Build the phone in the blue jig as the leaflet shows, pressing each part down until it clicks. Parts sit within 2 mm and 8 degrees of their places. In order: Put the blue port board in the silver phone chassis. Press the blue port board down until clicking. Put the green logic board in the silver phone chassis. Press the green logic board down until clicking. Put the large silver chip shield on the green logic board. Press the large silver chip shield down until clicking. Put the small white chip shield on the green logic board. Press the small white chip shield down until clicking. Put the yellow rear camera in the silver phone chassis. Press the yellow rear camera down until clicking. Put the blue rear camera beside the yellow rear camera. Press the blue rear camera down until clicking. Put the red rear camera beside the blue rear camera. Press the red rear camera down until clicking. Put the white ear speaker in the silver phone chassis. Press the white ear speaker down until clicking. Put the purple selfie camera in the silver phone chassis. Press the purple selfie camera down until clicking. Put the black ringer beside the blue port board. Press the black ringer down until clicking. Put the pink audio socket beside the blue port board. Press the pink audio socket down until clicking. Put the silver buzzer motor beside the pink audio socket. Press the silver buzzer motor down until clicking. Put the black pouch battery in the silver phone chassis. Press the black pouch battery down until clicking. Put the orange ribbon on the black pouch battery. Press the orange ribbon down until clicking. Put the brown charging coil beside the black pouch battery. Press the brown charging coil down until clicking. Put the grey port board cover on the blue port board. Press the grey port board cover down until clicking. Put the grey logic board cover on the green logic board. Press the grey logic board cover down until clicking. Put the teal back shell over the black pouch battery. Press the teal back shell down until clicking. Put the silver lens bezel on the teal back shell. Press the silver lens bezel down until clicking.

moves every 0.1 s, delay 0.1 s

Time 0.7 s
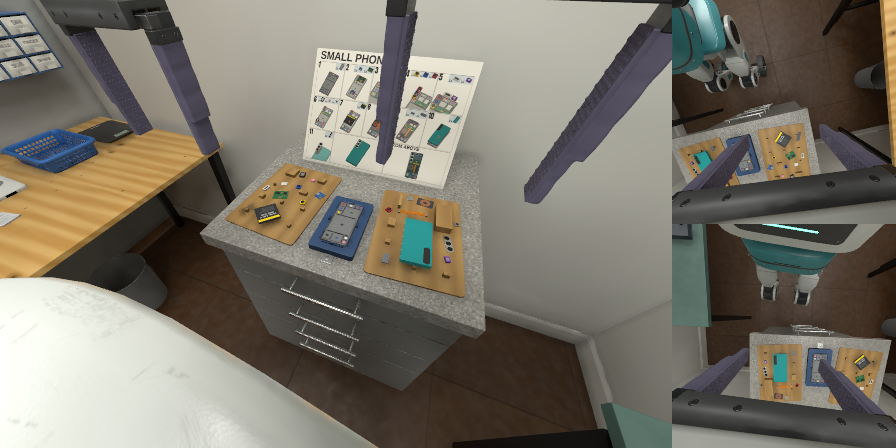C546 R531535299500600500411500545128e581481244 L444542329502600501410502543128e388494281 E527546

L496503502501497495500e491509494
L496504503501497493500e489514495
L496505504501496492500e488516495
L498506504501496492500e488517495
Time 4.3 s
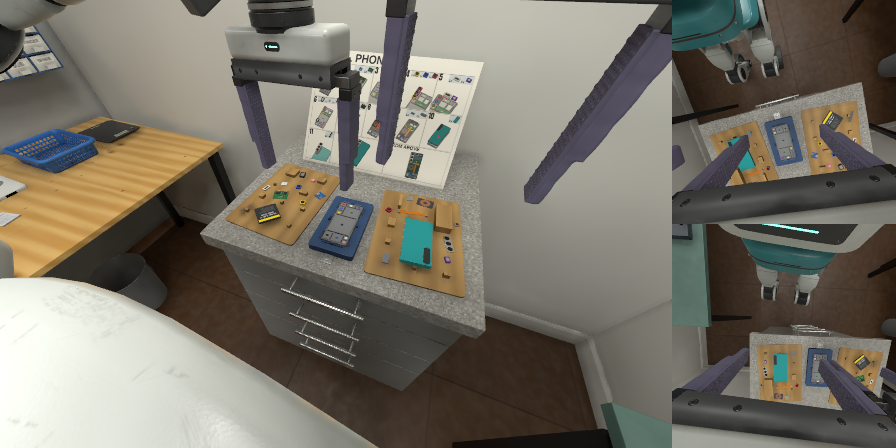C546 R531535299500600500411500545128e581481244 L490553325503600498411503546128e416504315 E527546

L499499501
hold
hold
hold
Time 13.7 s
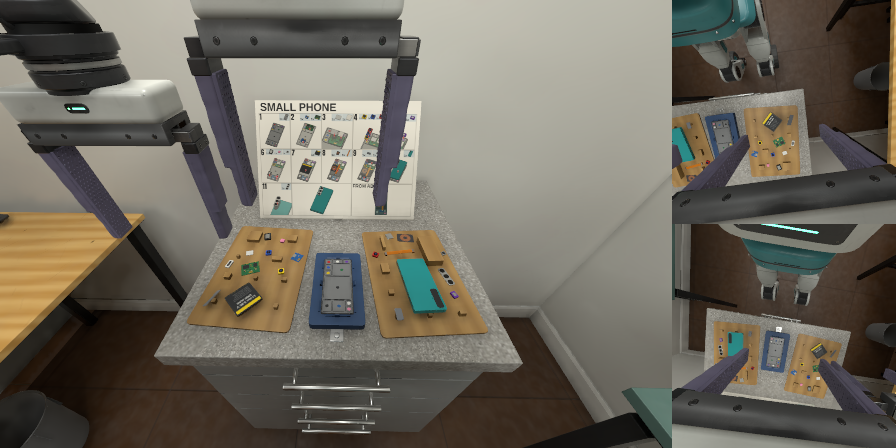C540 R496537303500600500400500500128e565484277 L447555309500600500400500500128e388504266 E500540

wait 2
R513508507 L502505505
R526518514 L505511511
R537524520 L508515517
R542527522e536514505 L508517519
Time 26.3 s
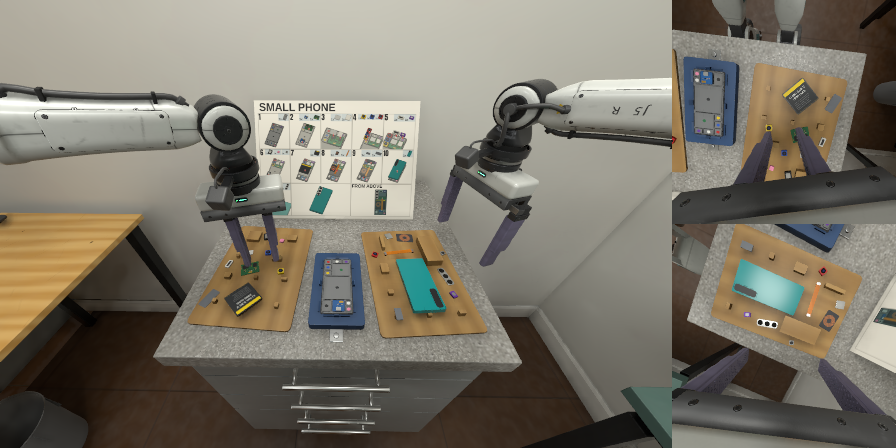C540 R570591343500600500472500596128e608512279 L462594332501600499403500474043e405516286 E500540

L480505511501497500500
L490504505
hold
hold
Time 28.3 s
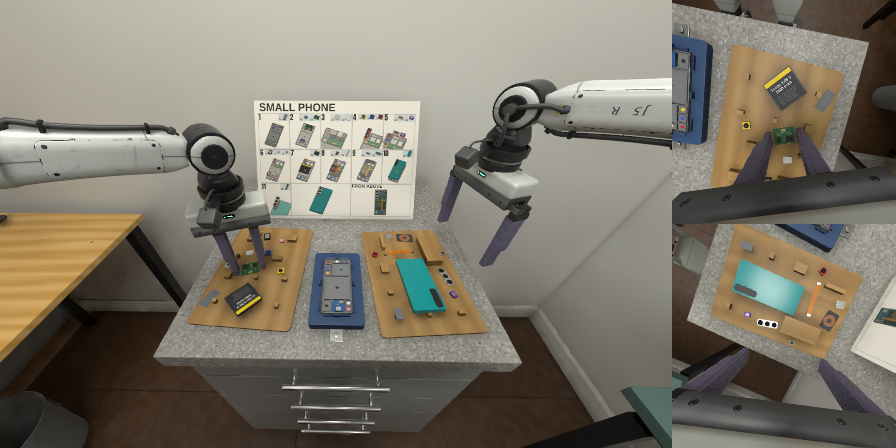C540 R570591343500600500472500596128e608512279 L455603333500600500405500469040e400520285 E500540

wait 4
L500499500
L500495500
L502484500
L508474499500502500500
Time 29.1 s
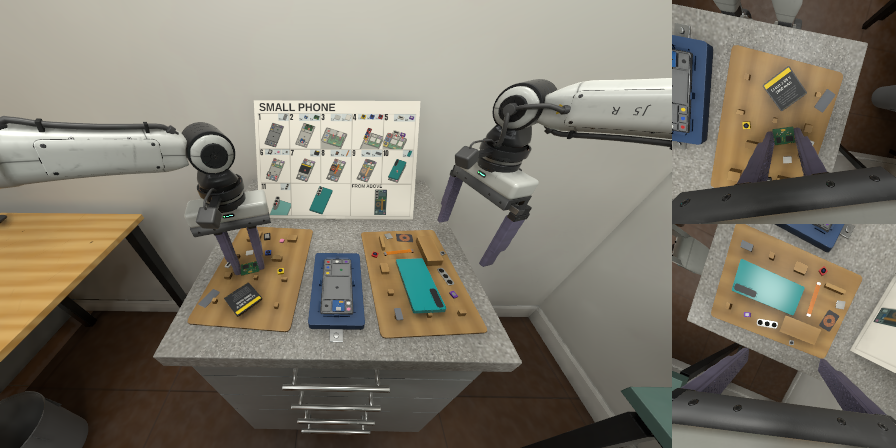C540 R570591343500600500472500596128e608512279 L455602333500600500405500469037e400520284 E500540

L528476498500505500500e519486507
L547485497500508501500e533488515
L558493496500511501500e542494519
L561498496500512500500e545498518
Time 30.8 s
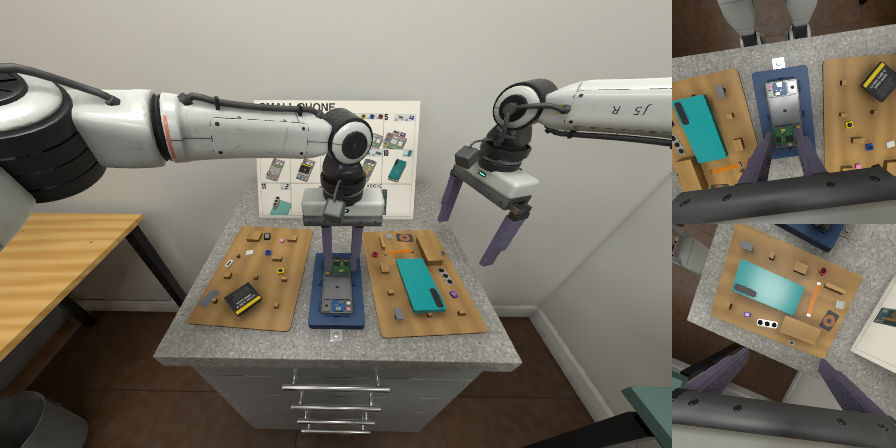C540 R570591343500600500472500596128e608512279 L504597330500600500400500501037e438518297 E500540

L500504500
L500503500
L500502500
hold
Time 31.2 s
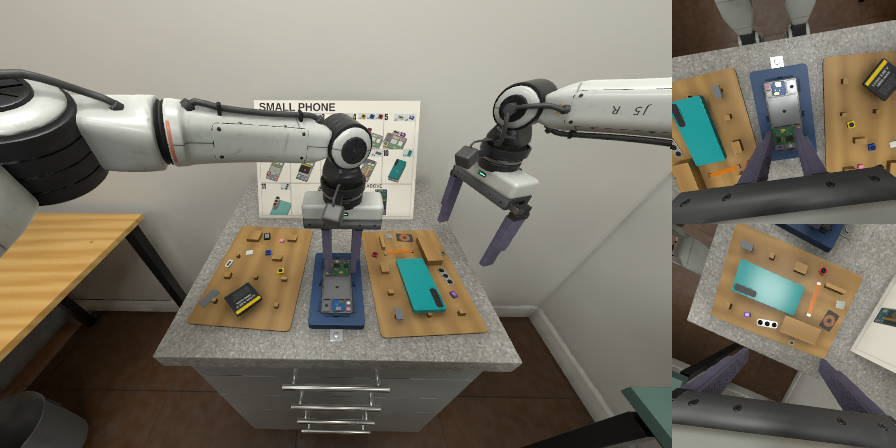C540 R570591343500600500472500596128e608512279 L504599330500600500400500502037e438519297 E500540

hold
L500501500500500500505
hold
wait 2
L500499500
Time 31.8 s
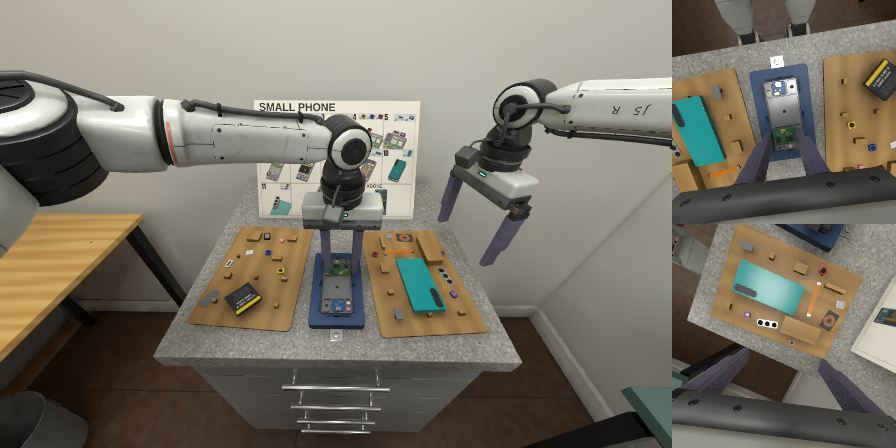C540 R570591343500600500472500596128e608512279 L504599330500600500400500502042e438519297 E500540

L500496500500499500500
L507496500
L518498500
L520501499
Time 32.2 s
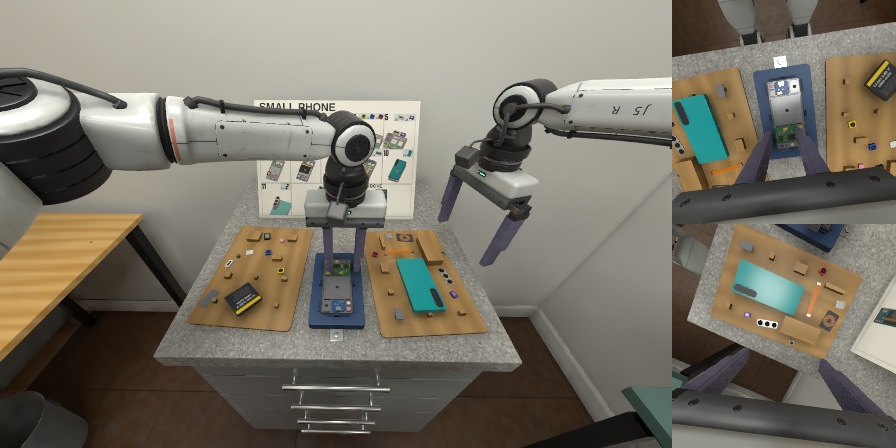C540 R570591343500600500472500596128e608512279 L507598330500600500400500501042e439519297 E500540

L512502500
L504505501
L501509500
L500514500
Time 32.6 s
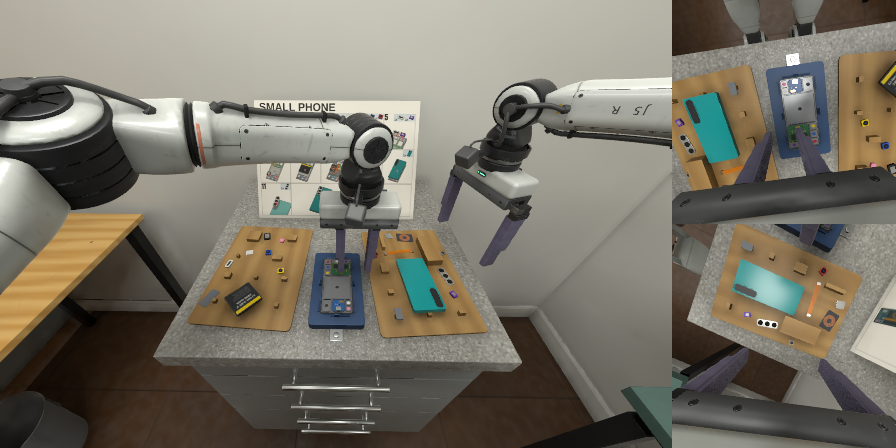C540 R570591343500600500472500596128e608512279 L511599330500600500400500501042e445520298 E500540

L500518500e500505501
L500519500
hold
L499514500
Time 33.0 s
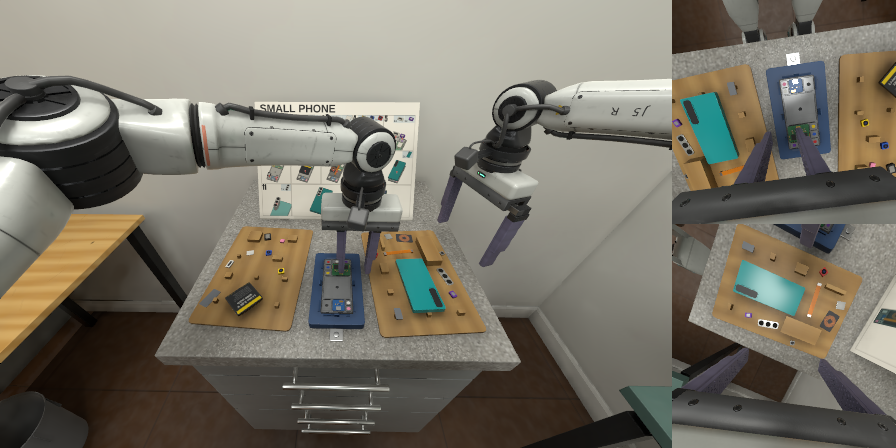C540 R570591343500600500472500596128e608512280 L511600331498600502400498501043e446520298 E500540

L500506500
L500500500
L500497500
L500496500
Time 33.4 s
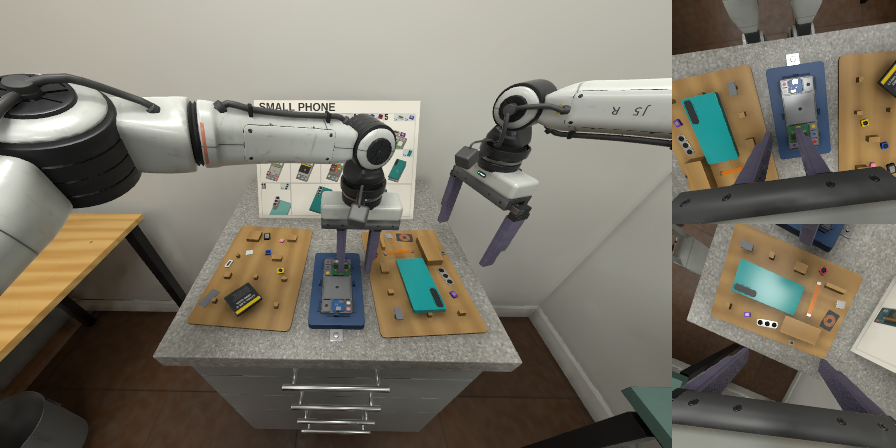C540 R570591343500600500472501596128e608512279 L511599330499600500400499501042e446520297 E500540

hold
hold
hold
R493501503500500500460 L484492503500499500500
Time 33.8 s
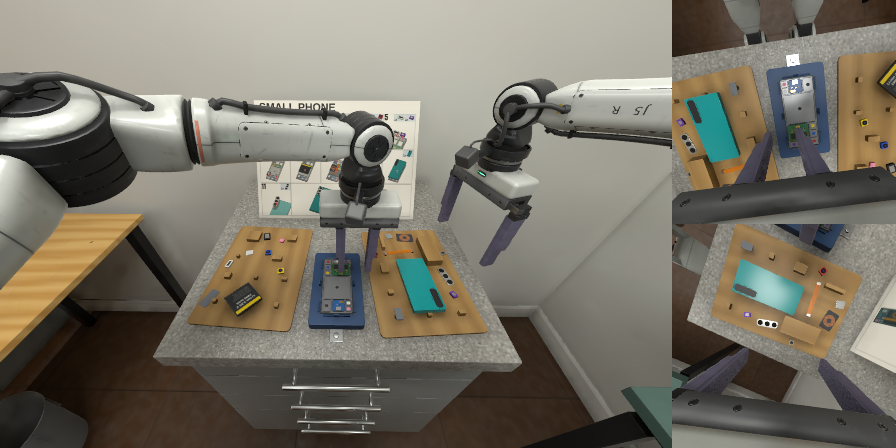C540 R570591343500600500472500596128e608512279 L511598330500600500400500501042e445519297 E500540

R486502507500500500460 L467486507500498500500
R479502511500500500460 L454487510500497500500e462491495
R475503513 L447492510499496500500e458493493
R473503514 L443496511499495500500e456497491
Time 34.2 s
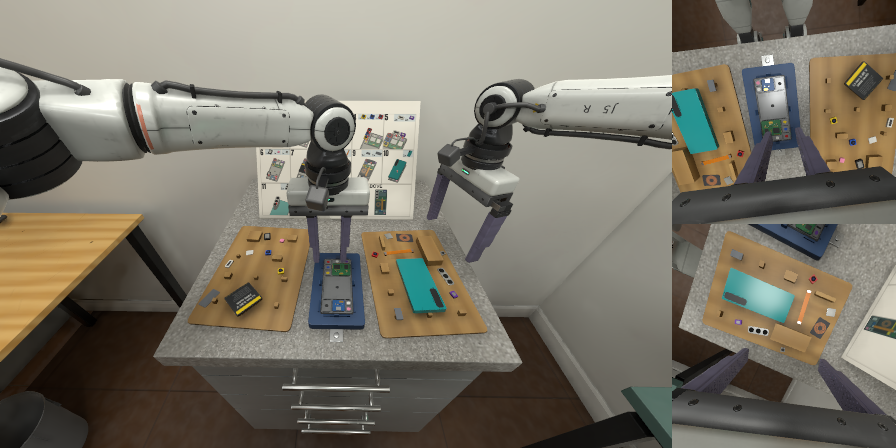C540 R563591346500600499472501596120e604512283 L496593333500600501400500497042e434517296 E500540

R471502514501500500460 L442498512500495500500e458499489
R471502515501500500460 L442499512500495500500e460501487
R472502515501500500460 L442498511499495500500e464502486
R472502514500500500474 L442499511499495501500
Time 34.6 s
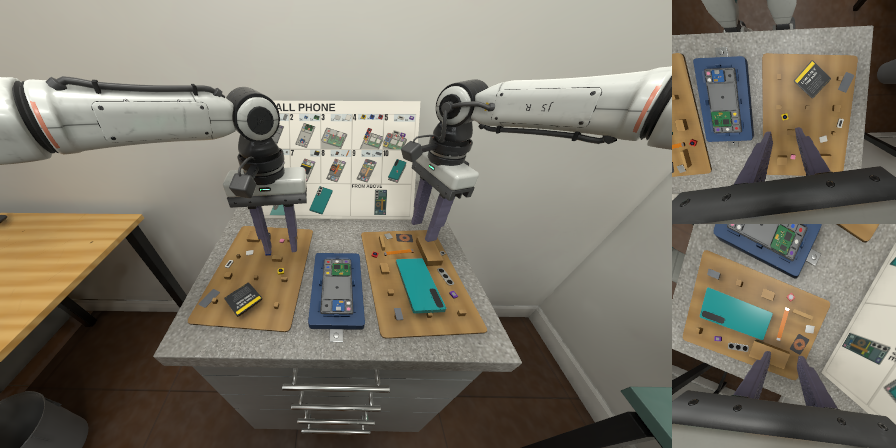C540 R551593353500600500472500596039e592513290 L470592338501600500401501490042e414516291 E500540

R474503513 L443498512500495501500
R479505511 L445498511500496501500
R484507508 L450498510500497501500e479502487
R489506506501500501500 L462498508500497500500e486499490
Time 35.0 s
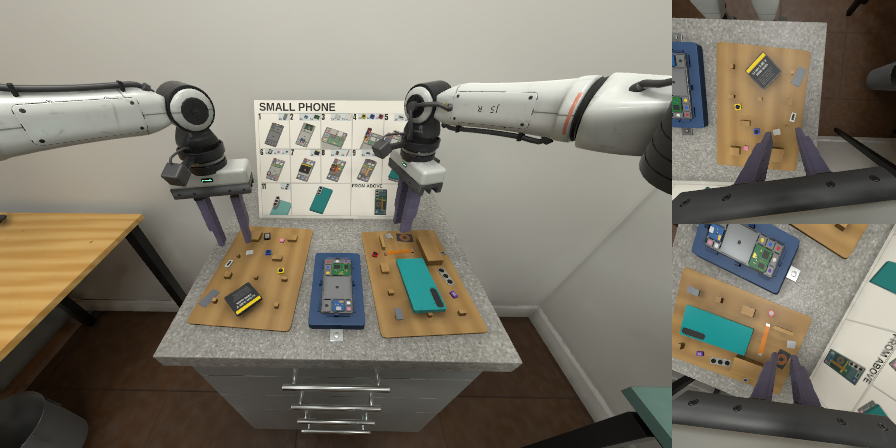C540 R540594358501600499472501596023e580517295 L445591343500600500401500483042e400518284 E500540

R492505504 L475498505e492500494
R496503502 L488499503500499501500
R499501501
L500499500
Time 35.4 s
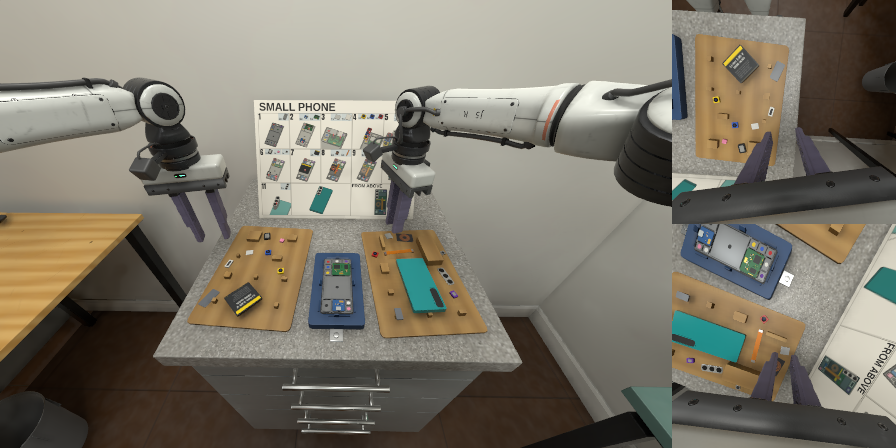C540 R537596359500600500472500596023e577519296 L435591345501600500402501481042e396518281 E500540

hold
R499501500
R494506498
R490512497500501499500
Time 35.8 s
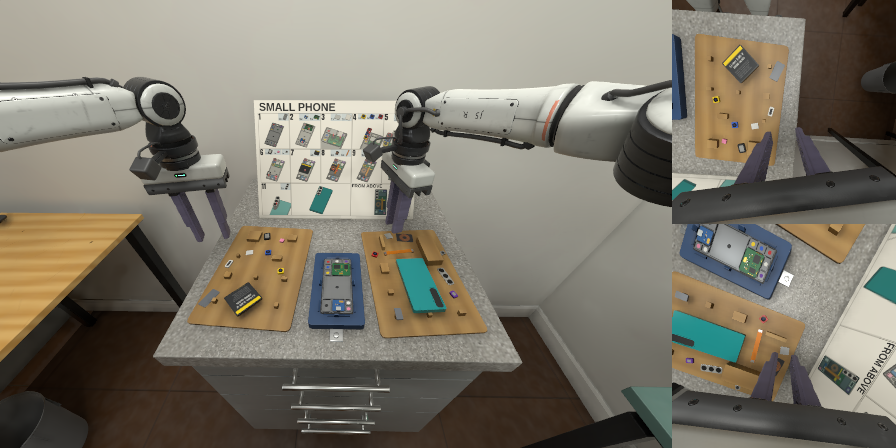C540 R537596359500600500472500596023e576519296 L435590345500600500402500480042e396518281 E500540

R493514498
R497513499e498503501
R500510500e500502500
R500507500e500501500
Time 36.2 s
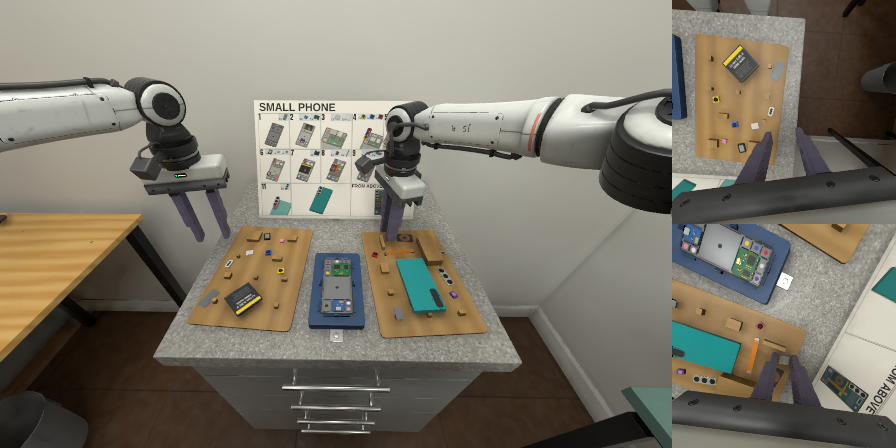C540 R534602358501600500473500596023e575521297 L435590345500600500402500480042e396518281 E500540

R500504500 L500501500
hold
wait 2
R500501500500500500493
hold
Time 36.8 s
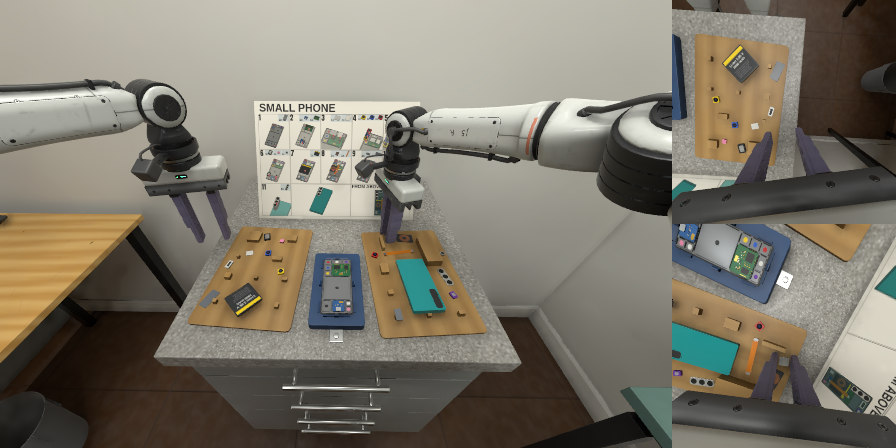C540 R534604359501600500473500596023e574521297 L435591345500600500402500480042e396518281 E500540

hold
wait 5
R500500500
R500498500
R499490499500498500500
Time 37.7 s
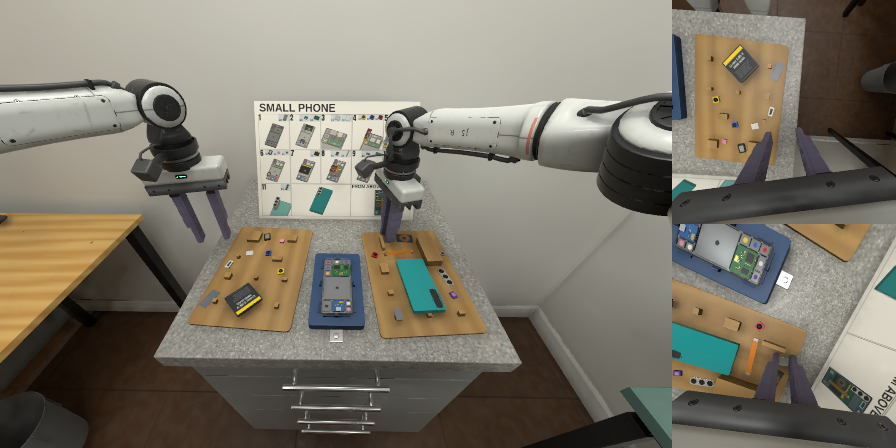C540 R534604359501600500473500596018e574521297 L435591345500600500402500480042e396518281 E500540

R498478498500495500500
R490474491500486500500
R475480478500471500500
R465489470500460500500
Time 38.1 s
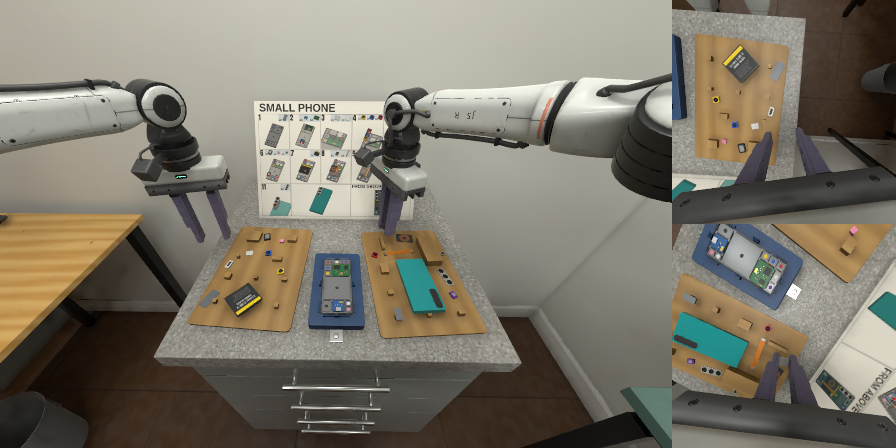C540 R531595355500600500457500590018e575517296 L435591345500600500402500480042e396518281 E500540

R462496467499456500500
R462499467499456500500e491495499
R462500467499456501500e489496500
R465502469499460501500
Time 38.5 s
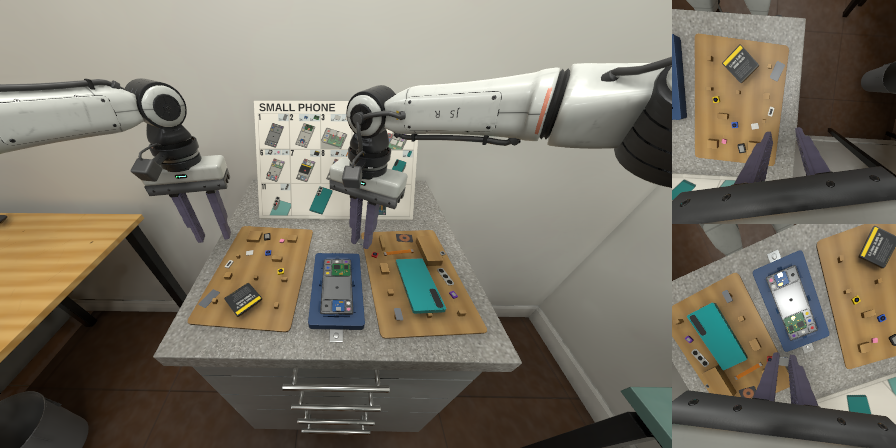C540 R514593341500600500410500543018e573514295 L435591345500600500402500480042e396518281 E500540

R470506473500467500500
R479509481500478500500
R490510491499490501500
R498508499
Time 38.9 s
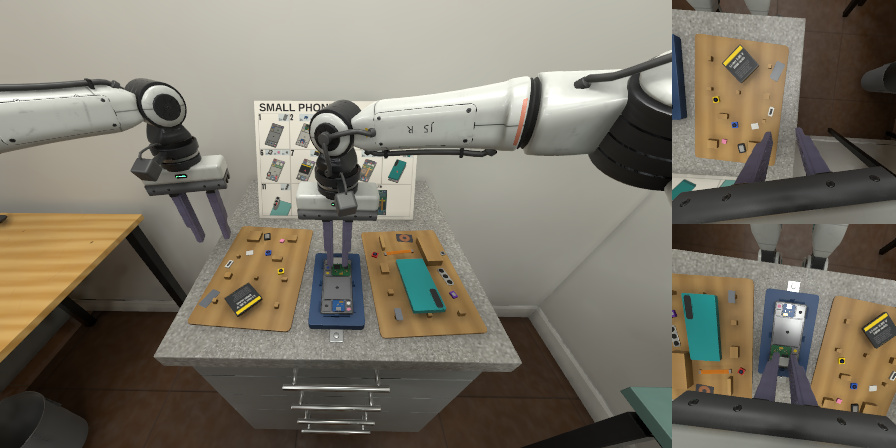C540 R502596330500600500400500501018e568514296 L435591345500600500402500480042e396518281 E500540

hold
hold
hold
R501502500
R501503500501501499500
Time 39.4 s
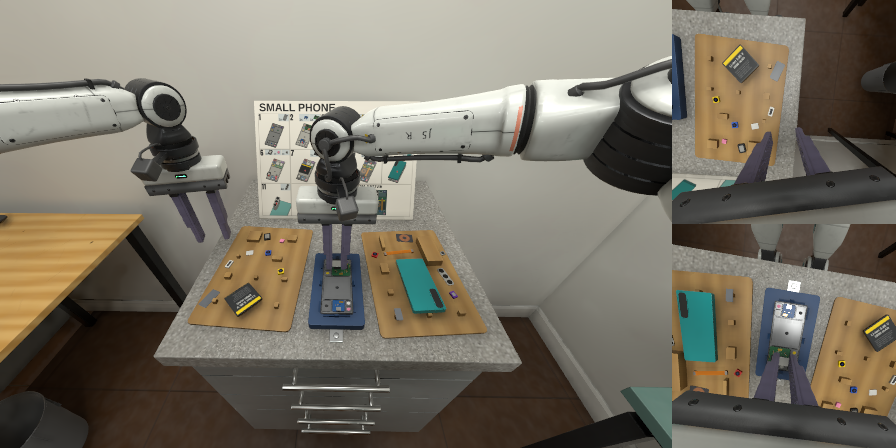C540 R502597330499600500400499501018e568516296 L435591345500600500402500480042e396518281 E500540

R500504500
R500504500
R500504500
R500503500
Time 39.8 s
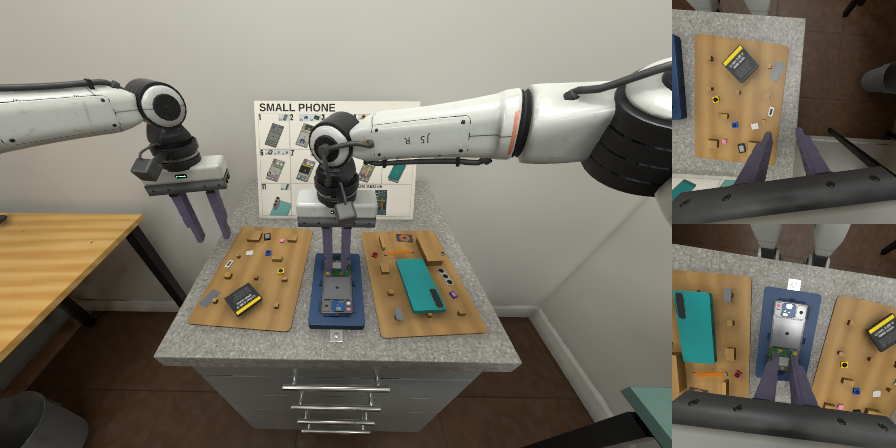C540 R502599331500600500400500502018e568516297 L435591345500600500402500480042e396518281 E500540

hold
hold
hold
R500501500500500500505
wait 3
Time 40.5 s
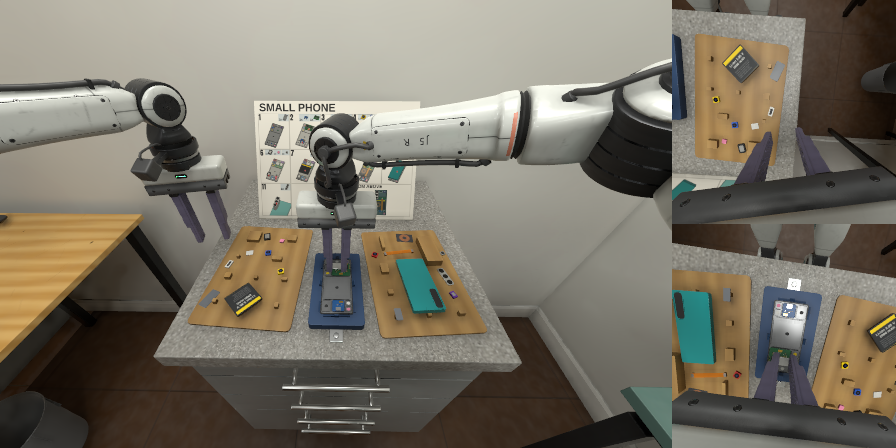C540 R502599331500600500400500502021e568516297 L435591345500600500402500480042e396518281 E500540

R500500500
R500497500
R499495500499499500500
R493496501
R487500502
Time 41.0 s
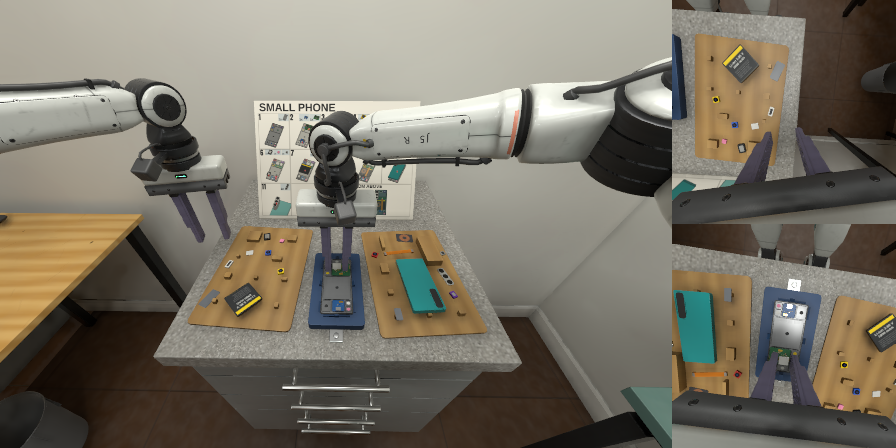C540 R502598331500600500400500501023e567516297 L435591345500600500402500480042e396518281 E500540

R490502502
R496503501
R499506501
R500509500
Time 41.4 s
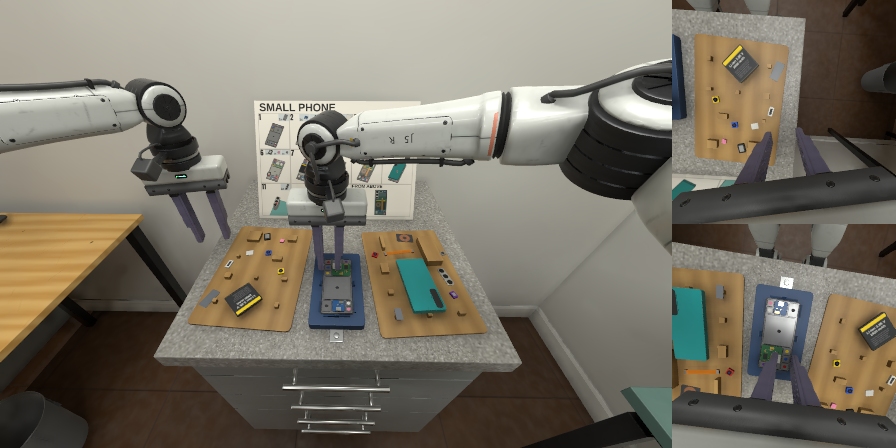C540 R499599331501600499400501501023e564517297 L435591345500600500402500480042e396518281 E500540

R500513500
R500515500
R500516500
R500515500
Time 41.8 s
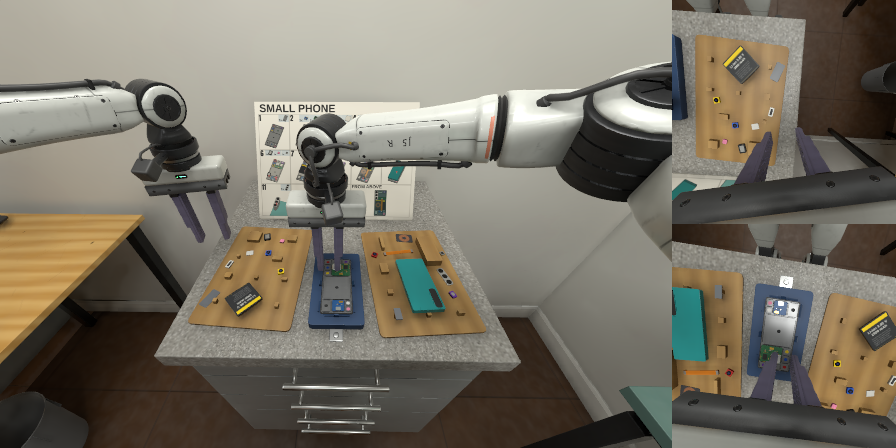C540 R498599332501600500400501501023e563518298 L435591345500600500402500480042e396519282 E500540

R500509500
R500503500
R500499500
R500496500
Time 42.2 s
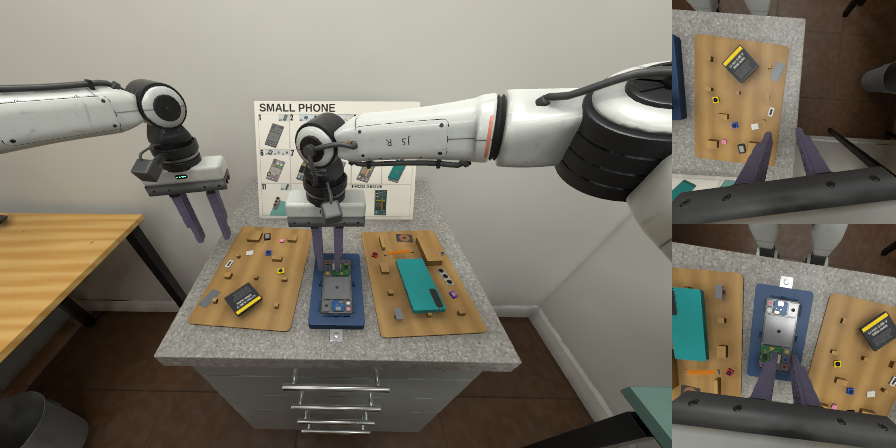C540 R498599331501600500400501501023e563518297 L435591345500600500402500480042e396518281 E500540

R500496500
hold
hold
R514493503500502501500e512492497 L504501501500500500479
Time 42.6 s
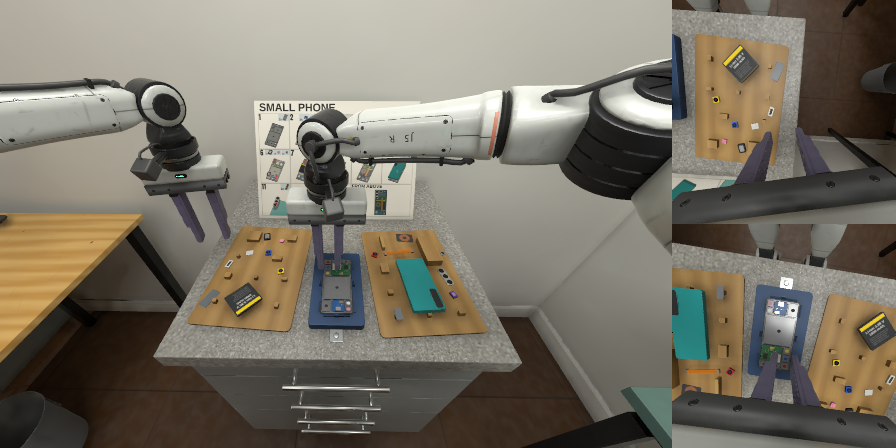C540 R498598331500600500400500501023e564517297 L435591345500600500402500480042e396518281 E500540

R530487505500504500500 L508502502
R543488507500505500500 L511503503
R551493508500507500500 L512503504
R555496509500508500500 L514503505
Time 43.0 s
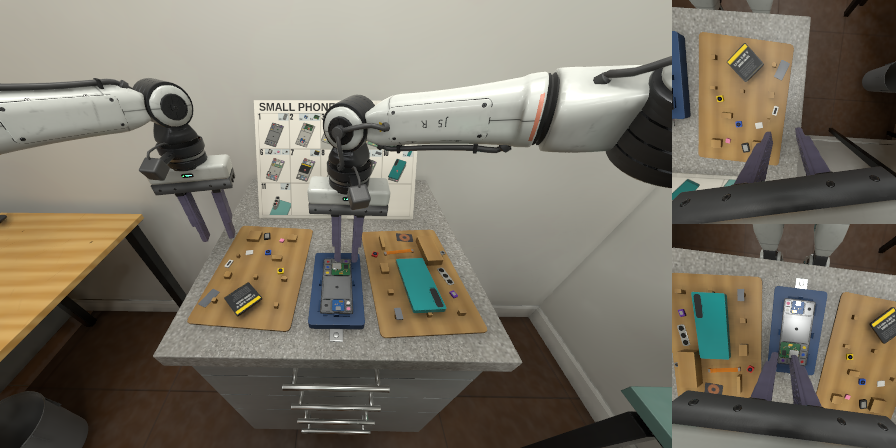C540 R510594333500600500400500506023e573513295 L438591345500600500402500480039e398518283 E500540

R555497509500508500500 L515503506
R555498509500509500500e536498486 L515503506
R555499509500509499500 L515503505
R555499508500509499500 L513504504
